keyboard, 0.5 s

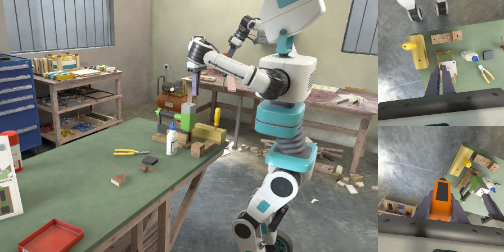R 212 263 1733, -40 91 13, -32 0 -95, 42. L 53 386 1543, 0 100 0, -52 0 -85, 8. Base. Camera 1429, 2 35 94, 100 -5 0

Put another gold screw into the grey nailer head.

R> x10 L> f16 x1
